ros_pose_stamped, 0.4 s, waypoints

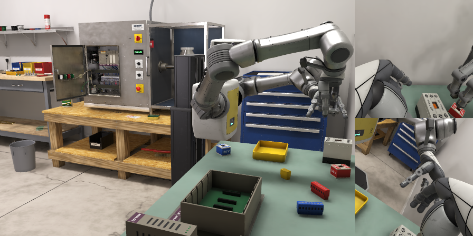R 537 -418 1002, 0 0 -100, 0 100 0, 71, tips 11 7 134, 26 95 136, 6 94 135, -11 43 71. L 549 -302 965, 0 -79 -62, -100 0 0, 74, tips 9 10 133, 16 -112 134, 6 -47 81, -11 -43 72. Base. Camera 520 -1581 1218, -40 89 -22, 91 41 -1
right_pose: {position: {x: 0.5366, y: -0.4181, z: 1.0024}, orientation: {x: -0.002, y: -1.000, z: -0.002, w: 0.001}}
right_gripper: {position: 0.0708}
right_thumb: {thumb_x: 0.0115, thumb_y: 0.0074, thumb_z: 0.1341}
right_index: {index_x: 0.0257, index_y: 0.0947, index_z: 0.1356}
right_middle: {middle_x: 0.0065, middle_y: 0.0941, middle_z: 0.1351}
right_ring: {ring_x: -0.0109, ring_y: 0.0433, ring_z: 0.0715}
left_pose: {position: {x: 0.5492, y: -0.3018, z: 0.9648}, orientation: {x: 0.636, y: -0.635, z: 0.309, w: 0.311}}
left_gripper: {position: 0.0736}
left_thumb: {thumb_x: 0.0087, thumb_y: 0.0101, thumb_z: 0.1330}
left_index: {index_x: 0.0164, index_y: -0.1122, index_z: 0.1342}
left_middle: {middle_x: 0.0063, middle_y: -0.0472, middle_z: 0.0808}
left_ring: {ring_x: -0.0109, ring_y: -0.0433, ring_z: 0.0716}
base: {forward: 0.0000, left: 0.0000, turn_left: 0.000}

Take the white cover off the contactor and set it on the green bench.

right_pose: {position: {x: 0.5361, y: -0.4184, z: 1.0026}, orientation: {x: -0.002, y: -1.000, z: -0.002, w: 0.000}}
right_gripper: {position: 0.0710}
right_thumb: {thumb_x: 0.0113, thumb_y: 0.0071, thumb_z: 0.1341}
right_index: {index_x: 0.0257, index_y: 0.0946, index_z: 0.1351}
right_middle: {middle_x: 0.0064, middle_y: 0.0940, middle_z: 0.1352}
right_ring: {ring_x: -0.0109, ring_y: 0.0433, ring_z: 0.0712}
left_pose: {position: {x: 0.5488, y: -0.3020, z: 0.9651}, orientation: {x: 0.636, y: -0.635, z: 0.310, w: 0.311}}
left_gripper: {position: 0.0737}
left_thumb: {thumb_x: 0.0088, thumb_y: 0.0099, thumb_z: 0.1331}
left_index: {index_x: 0.0168, index_y: -0.1125, index_z: 0.1348}
left_middle: {middle_x: 0.0063, middle_y: -0.0465, middle_z: 0.0812}
left_ring: {ring_x: -0.0110, ring_y: -0.0435, ring_z: 0.0723}
base: {forward: 0.0394, left: 0.0177, turn_left: -0.031}
